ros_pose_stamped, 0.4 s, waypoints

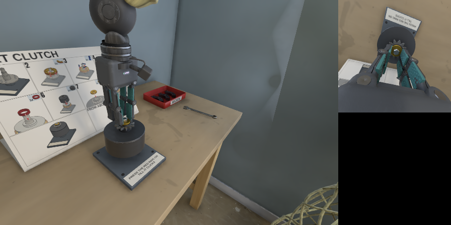R 844 -304 148, -1 0 -100, 72 69 -1, 25. Camera 804 76 375, -20 -84 -50, -98 18 10
pose: {position: {x: 0.8442, y: -0.3042, z: 0.1483}, orientation: {x: -0.392, y: -0.920, z: 0.003, w: 0.002}}
gripper: {position: 0.0252}

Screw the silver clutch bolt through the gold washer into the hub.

pose: {position: {x: 0.8470, y: -0.2924, z: 0.1482}, orientation: {x: 0.082, y: -0.997, z: 0.002, w: 0.003}}
